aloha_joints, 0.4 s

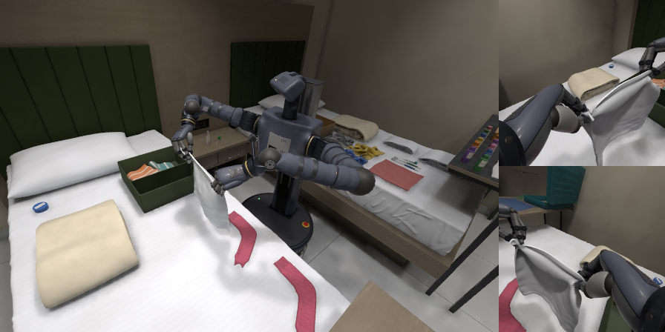R joints 118 70 -97 119 87 -53 61, 524 -199 903, 14 48 -87, 99 3 17, 0, tips 14 40 125, 23 52 126, 4 50 127, -12 47 122, -28 49 109. L joints 106 40 -88 97 99 -46 41, 574 22 902, -7 -50 -87, -88 43 -18, 0, tips 15 -39 124, 22 -53 127, 4 -51 126, -13 -47 121, -28 -49 109. Torso joints 415. Base. Camera 1055 478 1437, -68 -47 -56, -60 79 7
[1.843, 0.703, -1.540, 1.691, 1.730, -0.805, 0.708, 0.00, 0.015, -0.039, 0.124, 0.022, -0.053, 0.127, 0.004, -0.051, 0.126, -0.013, -0.047, 0.121, -0.028, -0.049, 0.109, 2.057, 1.217, -1.685, 2.071, 1.516, -0.919, 1.071, 0.00, 0.014, 0.040, 0.125, 0.023, 0.052, 0.126, 0.004, 0.050, 0.127, -0.012, 0.047, 0.122, -0.028, 0.049, 0.109, 0.415, 0.000, 0.000, 0.000]

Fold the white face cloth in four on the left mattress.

[1.847, 0.713, -1.545, 1.705, 1.719, -0.808, 0.717, 0.00, 0.021, -0.080, 0.100, 0.018, -0.024, 0.112, 0.005, -0.038, 0.118, -0.012, -0.047, 0.122, -0.028, -0.049, 0.109, 2.058, 1.226, -1.684, 2.081, 1.512, -0.922, 1.075, 0.00, 0.021, 0.082, 0.100, 0.017, 0.025, 0.112, 0.006, 0.036, 0.118, -0.012, 0.047, 0.122, -0.028, 0.050, 0.109, 0.415, 0.000, 0.000, 0.000]
